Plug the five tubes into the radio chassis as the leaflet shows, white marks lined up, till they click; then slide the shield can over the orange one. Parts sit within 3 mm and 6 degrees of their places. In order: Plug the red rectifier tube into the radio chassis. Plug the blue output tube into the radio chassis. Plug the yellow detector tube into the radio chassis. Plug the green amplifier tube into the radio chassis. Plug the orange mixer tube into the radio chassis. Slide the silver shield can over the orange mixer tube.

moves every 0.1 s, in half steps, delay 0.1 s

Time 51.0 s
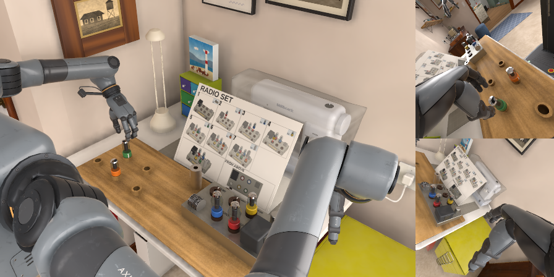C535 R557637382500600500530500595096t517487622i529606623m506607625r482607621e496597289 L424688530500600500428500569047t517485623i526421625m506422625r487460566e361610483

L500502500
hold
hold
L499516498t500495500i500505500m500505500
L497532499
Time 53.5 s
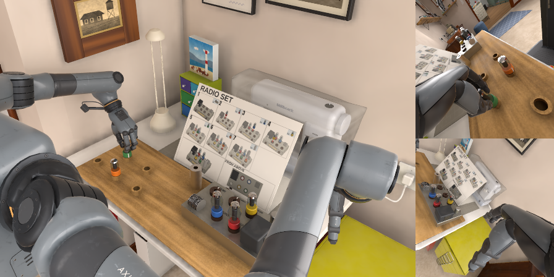C535 R557637382500600500530500595096t517487622i529606623m506607625r482607621e496597289 L424702530500600500428500569017t517472623i525439625m506437624r487459559e369617481

L500484500r500499498
L500474500
L502466499500496500500e473474509
L508458494500488500500
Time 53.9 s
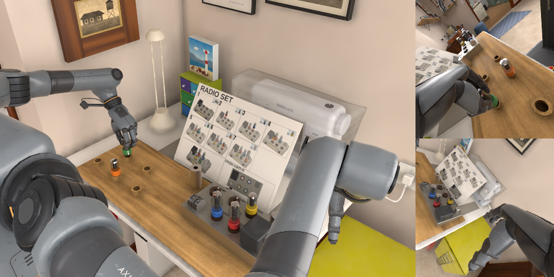C535 R557637382500600500530500595096t517487622i529606623m506607625r482607621e496597289 L424698530500600500427500569017t517472623i525439625m506437624r486458556e366616481

L520454485500478500500
L542452465500466500500
L564452447498458501500
L581458434497452499500e462456503
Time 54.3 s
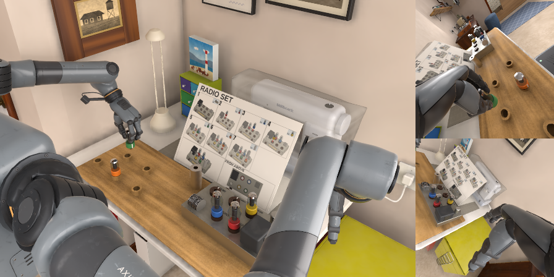C535 R557637382500600500530500595096t517487622i529606623m506607625r482607621e496597289 L430688525499600500415499553017t517472623i525439625m506437624r486458556e355608483

L588466431499450498500
L588474431500450500500
L585478434500450500500
L580482438502454499500
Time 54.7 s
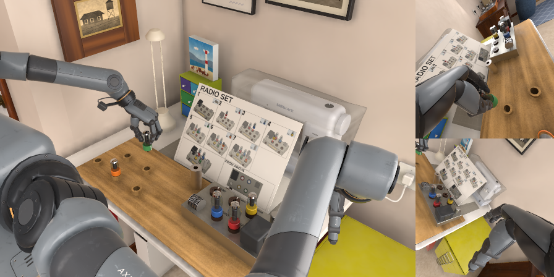C535 R557637382500600500530500595096t517487622i529606623m506607625r482607621e496597289 L449681510499600500402499518017t517472623i525439625m506437624r486458556e350599484

L575486440501458497500
Re502500499 L577490440499458498500e526536500
L585490434500454500500e533572497
L591492432502448499500
